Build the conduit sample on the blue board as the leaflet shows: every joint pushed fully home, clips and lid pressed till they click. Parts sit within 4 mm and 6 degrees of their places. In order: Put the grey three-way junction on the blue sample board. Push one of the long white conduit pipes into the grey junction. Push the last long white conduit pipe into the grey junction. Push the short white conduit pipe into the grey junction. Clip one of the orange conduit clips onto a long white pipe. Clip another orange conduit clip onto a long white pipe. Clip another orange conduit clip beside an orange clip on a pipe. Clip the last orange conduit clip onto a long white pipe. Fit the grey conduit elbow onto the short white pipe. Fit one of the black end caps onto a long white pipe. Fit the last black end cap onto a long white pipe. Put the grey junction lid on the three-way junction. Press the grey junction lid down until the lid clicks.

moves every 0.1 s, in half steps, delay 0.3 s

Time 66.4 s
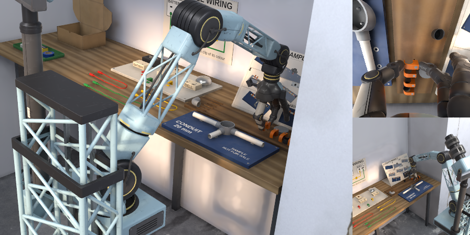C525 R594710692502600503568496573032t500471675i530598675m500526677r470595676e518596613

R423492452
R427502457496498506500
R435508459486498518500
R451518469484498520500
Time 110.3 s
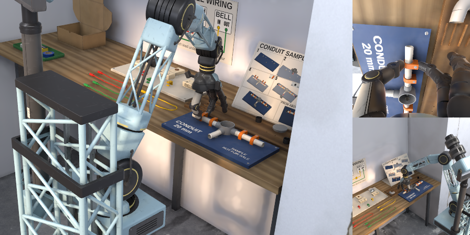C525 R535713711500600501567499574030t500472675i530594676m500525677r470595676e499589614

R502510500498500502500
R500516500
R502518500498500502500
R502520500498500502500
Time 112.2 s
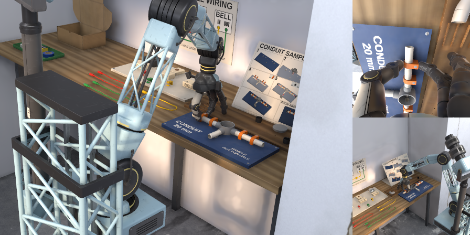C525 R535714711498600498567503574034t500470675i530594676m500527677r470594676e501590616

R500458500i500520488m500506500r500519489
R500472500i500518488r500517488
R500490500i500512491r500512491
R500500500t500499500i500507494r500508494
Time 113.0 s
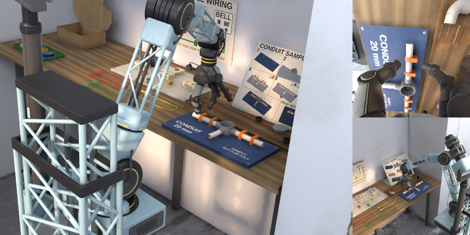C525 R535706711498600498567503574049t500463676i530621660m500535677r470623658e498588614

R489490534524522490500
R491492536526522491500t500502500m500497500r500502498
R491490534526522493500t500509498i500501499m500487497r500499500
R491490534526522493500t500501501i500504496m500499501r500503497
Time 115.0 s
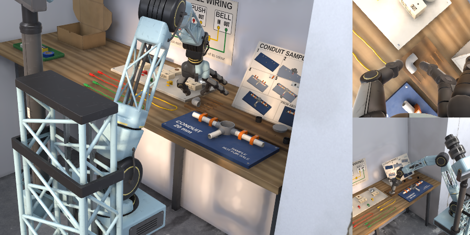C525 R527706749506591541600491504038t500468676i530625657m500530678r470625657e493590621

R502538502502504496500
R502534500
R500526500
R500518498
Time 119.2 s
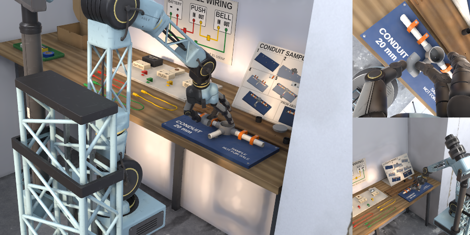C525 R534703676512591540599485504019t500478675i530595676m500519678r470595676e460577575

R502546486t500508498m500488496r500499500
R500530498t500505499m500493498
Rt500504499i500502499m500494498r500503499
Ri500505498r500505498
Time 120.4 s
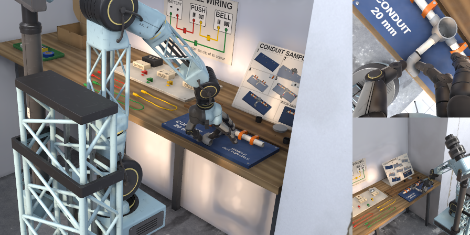C525 R535713662508591542599488505019t500477676i530601673m500520678r470601673e461577574

R504502506
R506500508t500505498i500499501m500492497r500499501
R508502510t500504499i500497501m500494498r500497501
R508502508i500498501r500498501
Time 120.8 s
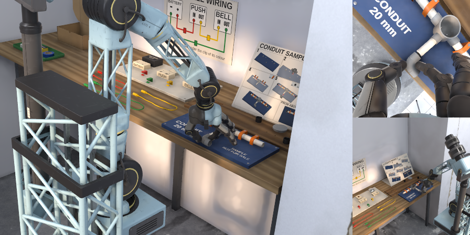C525 R535714663508591540599490504020t500477676i530602673m500520678r470602673e462577575

R508500508m500493498
R508500508t500506498i500499500m500491497r500499500
R508502508t500505498i500497501m500493498r500497501
R510502508t500504498i500500501m500494498r500500501
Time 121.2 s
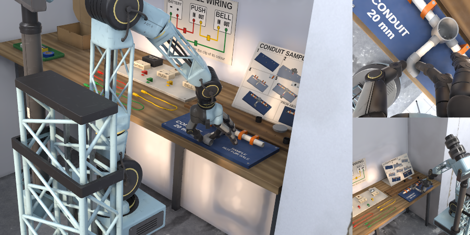C525 R536714664508591540599490503020t500477676i530600674m500520678r470600674e464577577

R510500508t500505498i500501500m500492498r500501500
R510500508t500506498i500499501m500491497r500499501
R508500508t500505499i500497501m500492498r500497501
R506502506t500504499i500499500m500494498r500499500
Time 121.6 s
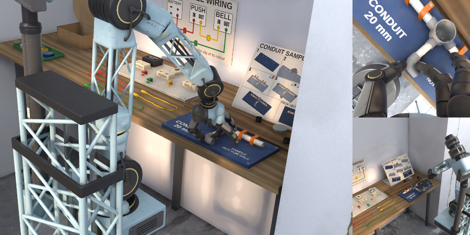C525 R538714666508591540599490504019t500477676i530598674m500520678r470598674e465577578

R504500504500500500500t500505498i500501499r500501499
R500500500t500507498i500501499m500492498r500501499
Rt500508497i500499501m500492497r500499501
Ri500497501r500497501
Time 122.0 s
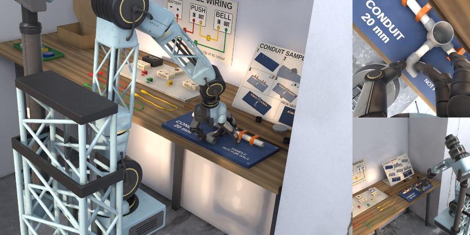C525 R539714667507591540599490504019t500477676i530597675m500519678r470597675e467577580

Ri500497502m500491497r500497502
Rt500507498
hold
Rt500506499m500493498
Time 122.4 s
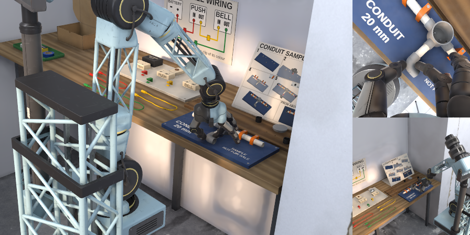C525 R539714667507591540599490504019t500477675i530596675m500519678r470596675e467577579

Rt500502499m500497499
Rt500500499m500501500
Rt500499500i500501499r500501499
Rm500501500
Rt500499500m500502500
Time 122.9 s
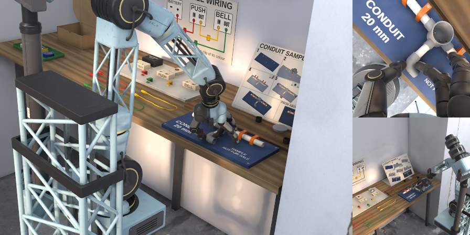C525 R539714667508591540599490504020t500477676i530595676m500519678r470595676e467577579

Rt500497500m500503500
Rt500493500i500508496m500508500r500508496
Rt500491500i500518490m500508500r500518490
Rt500494500i500520488r500520488
Rt500495500i500517488r500517488
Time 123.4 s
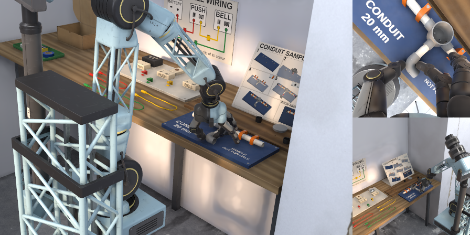C525 R539714667508591540599490504026t500474676i530597675m500523678r470597675e467577579

Ri500511491r500511491
Ri500507494r500507494
hold
Ri500502498r500502498
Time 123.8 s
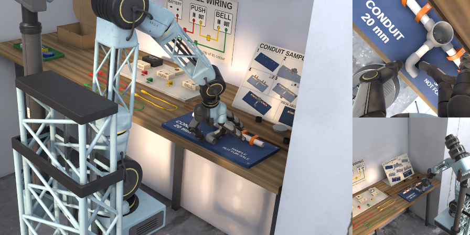C525 R539714667508591540599490504039t500467676i530619662m500530678r470619662e467577579

Rr500502499
Rt500499501i500501499
R500490500
R500478498
R500464500t500501500
R500458500t500502500
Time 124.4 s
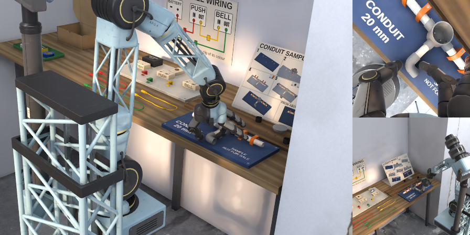C525 R539714667507591540599490504040t500466676i530624657m500530678r470625657e467577579

R500468502
R500488500
hold
hold
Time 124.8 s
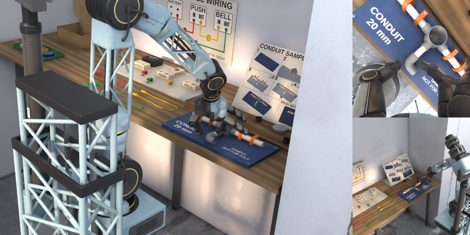C525 R539709667508591540599490503041t500466676i530624657m500530678r470625657e463577576

R540492503494498492500t500502500m500499500
R582486506488498482500t500504499i500499501m500496499r500499501
R604484508486496478500t500502500i500501500m500499500r500500499
R602482508486496478500r500500499
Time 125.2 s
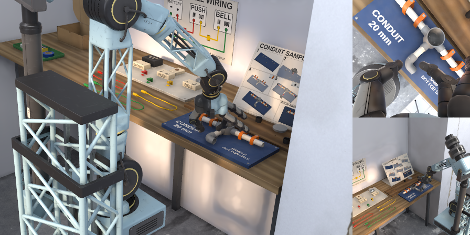C525 R539706667508591540599490504039t500467676i530624657m500530678r470625657e462577575

R602482508486496478500r500501499
R602486508486496480500
R602490506488494490500
R606496506490492502500
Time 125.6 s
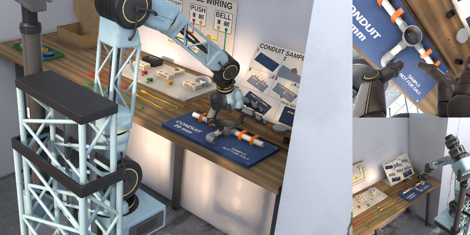C525 R558703668519593532597477508035t500469676i530625656m500528678r470624657e470577582

R610504506492492512500
R608508506492490520500
R604508506494488524500
R600508506496488524500
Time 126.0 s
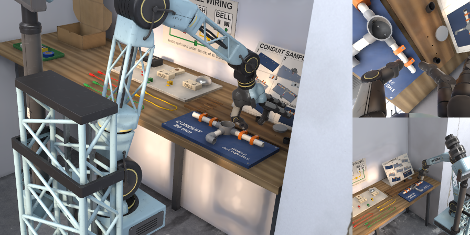C525 R580701670523594526595472515036t500469676i530625657m500528678r470625656e482579591

R588514506498490520500
R576520505498492518500
R548516503
R520508502500500504500
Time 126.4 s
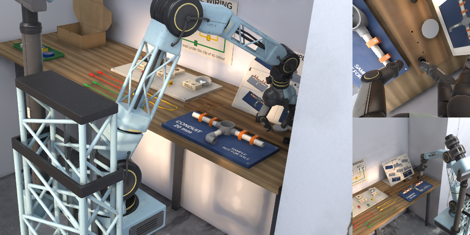C525 R602702671505597522596489524036t500469676i530625657m500528678r470625656e506588602

hold
hold
hold
hold
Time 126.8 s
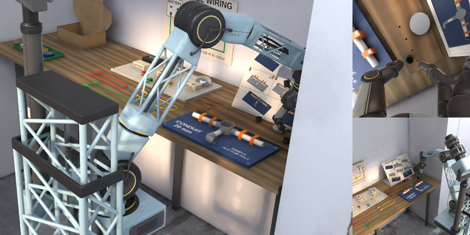C525 R612705672496598521596498527036t500469676i530625657m500528678r470625656e520595607

R498516500500500498500
R496532498500498498500
R496538498
R500532500
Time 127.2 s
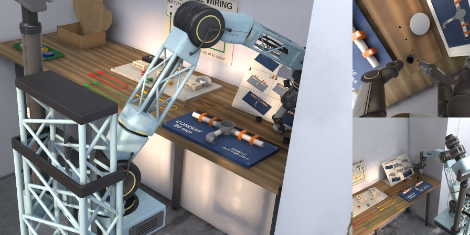C525 R612705672496598521596498527036t500469676i530625657m500528678r470625656e519595607

R500526500
R500518500
R500508500
hold
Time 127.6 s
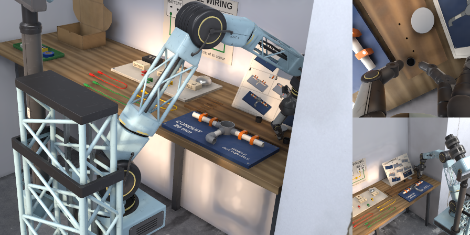C525 R612712672497598521596497528036t500469676i530625657m500528678r470625656e521596607

hold
hold
Rt500504500m500497500
Rt500506500m500495500
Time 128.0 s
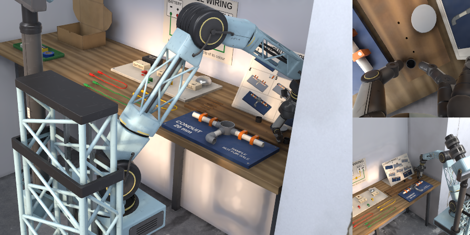C525 R612715672497598521596497528036t500469676i530625657m500528678r470625656e522596608

hold
Rt500506500m500495500
Rt500506500m500496500
Rt500506500m500496500
Rt500501499m500498499
Rt500503498i500497503m500494498r500495504
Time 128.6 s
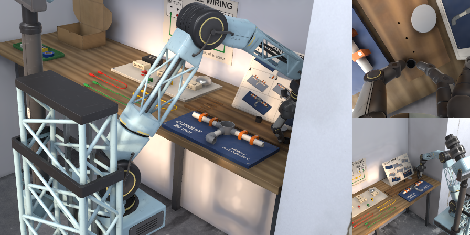C525 R612715672497598521596497528025t500475676i530625657m500523678r470625656e522596608

Ri500494505r500493506
Rt500504499i500493506r500493506
Ri500494505r500492506
Ri500493505r500492506
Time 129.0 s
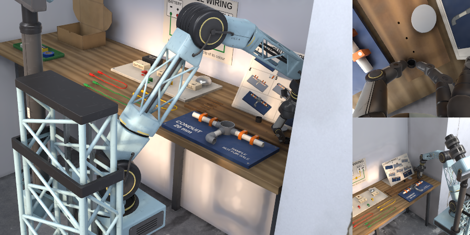C525 R612715672497598521596497528021t500478676i530625657m500522678r470624657e522596608

Rr500493505
R500496500i500496503r500494504
R500488500i500495503
R498472498500500498500
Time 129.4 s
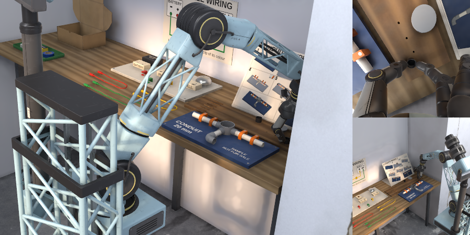C525 R612715672497598521596497528021t500478676i530616664m500522678r470614665e522596608

R496452498
R490446494500494490500
R480460486498488478500
R470478479495484470500
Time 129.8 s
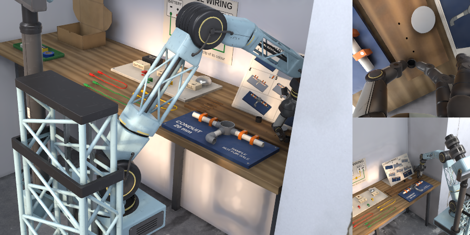C525 R612712672497598521596497528021t500478676i530609669m500522678r470609669e520596607

R468488479493482468500
R470496479491482468500
R470498479487482470500
R468498481481484474500
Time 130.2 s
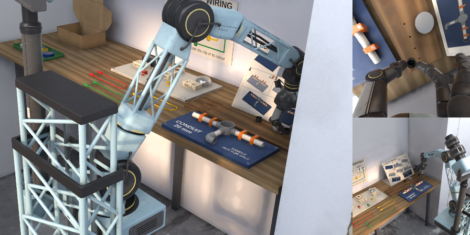C525 R608704669509598520592484535021t500478676i530608669m500522678r470608669e509589603

R470498483474484477500
R472500483470486481500
R476502488466488485500
R478504488462490487500
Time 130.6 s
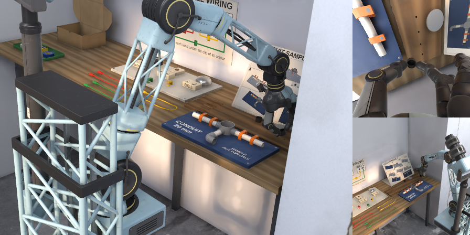C525 R603703665528595514582469549021t500478676i530608669m500522678r470608669e496584599

R480504488462492491500
R480504488460494493500
R480504490460494493500
R480510492460494495500
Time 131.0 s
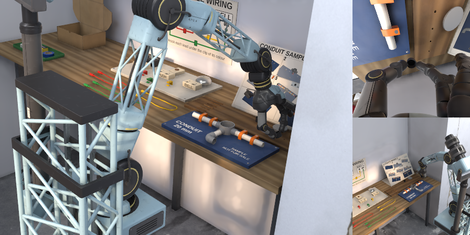C525 R598703661539592496572473563021t500478676i530608669m500522678r470608669e490583601

R480518490462494495500
R486530492470496497500
R492540496482498498500
R500534498
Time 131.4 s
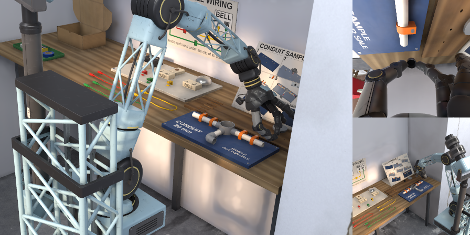C525 R593704658544586474568488573021t500478676i530608669m500522678r470608669e490584608

R500518500
hold
hold
hold
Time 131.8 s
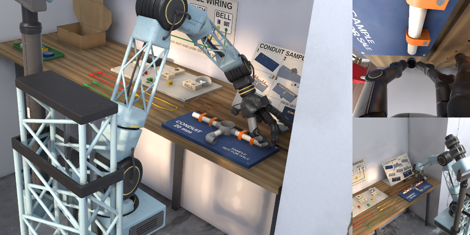C525 R592711657546581463566497575021t500478676i530608669m500522678r470608669e493587615

R500504500
R498508502500500502500
R498510502
R498508502500502502500
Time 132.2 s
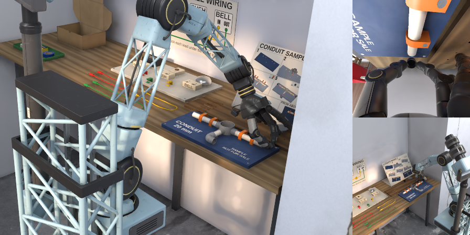C525 R592711657546581463566497575021t500478676i530608669m500522678r470608669e493587616

R500504502506500508500
R500502502512500514500
R500500498518500520500
R498502500522498524500
